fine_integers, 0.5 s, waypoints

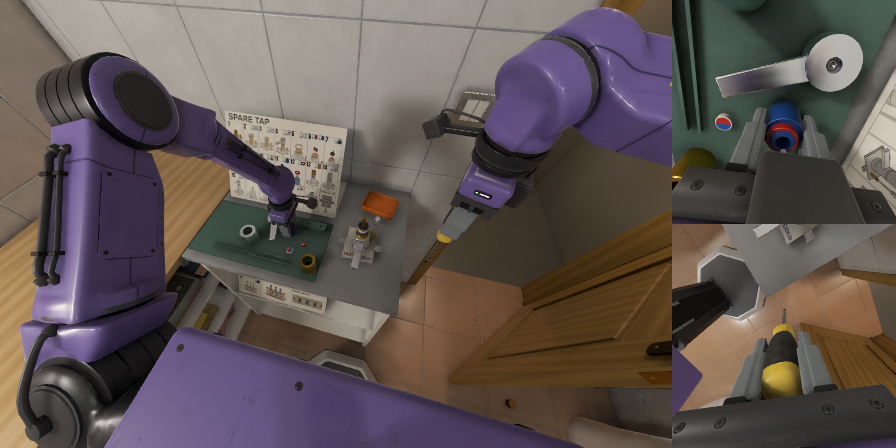R 377 -117 357, 0 0 -100, 94 -33 0, 30. L 491 270 41, -1 0 -100, 100 -1 -1, 37. Base. Head 14 54. Camera 121 18 653, 56 14 -81, 25 -97 0
37749,-11719,35727,25623,18162,-62,2999,49137,27035,4108,-22258,-22100,51,3734,0,0,0,2481,9510

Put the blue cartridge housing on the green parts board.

37669,-11749,35791,25624,18162,-55,2033,49128,26980,3281,-22283,-22127,-19,3088,-13,-3,-3,2455,9496
